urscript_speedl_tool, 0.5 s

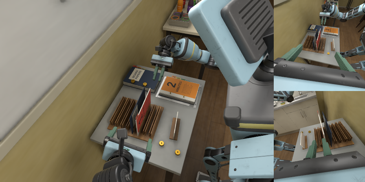R 63 718 711, -32 48 -82, -93 2 38, 20. L -52 567 300, 14 54 83, 94 20 -29, 110. Base. Camera 900, -5 75 66, 100 6 0

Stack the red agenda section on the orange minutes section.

speedl(in_tool([0.000, 0.033, 0.046, 0.02, -0.03, -0.04]), a=5) # right
rq_move(209) # right
speedl(in_tool([0.000, 0.000, 0.000, 0.00, 0.00, 0.00]), a=5) # left
rq_move(0) # left
set_base([0.000, 0.000, 0.000])
